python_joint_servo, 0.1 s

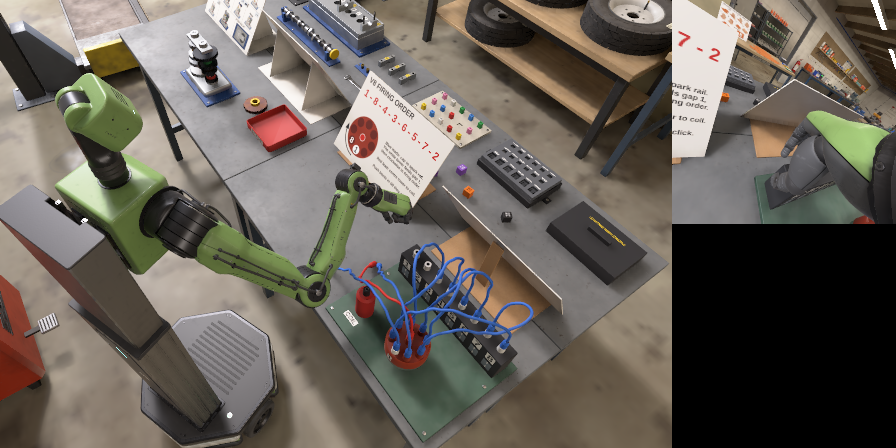R joints 23 38 107 -101 52, 530 -454 999, 10 -14 -98, 52 -84 17, 16, tips 15 25 125, 15 68 125, 6 43 74, -10 40 66. Torso joints 718. Base. Camera -247 -767 2113, 48 33 -81, 56 -83 0
arm.servo_j([0.396, 0.669, 1.863, -1.761, 0.916])
arm.gripper.move(0.016)
arm.move_thumb(0.015, 0.025, 0.125)
arm.move_index(0.015, 0.068, 0.125)
arm.move_middle(0.006, 0.043, 0.074)
arm.move_ring(-0.010, 0.040, 0.066)
torso.move(0.718)
base.move(0.000, 0.000, 0.000)

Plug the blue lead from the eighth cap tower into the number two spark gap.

arm.servo_j([0.321, 0.668, 1.872, -1.862, 0.937])
arm.gripper.move(0.017)
arm.move_thumb(0.015, 0.024, 0.125)
arm.move_index(0.015, 0.069, 0.125)
arm.move_middle(0.006, 0.043, 0.073)
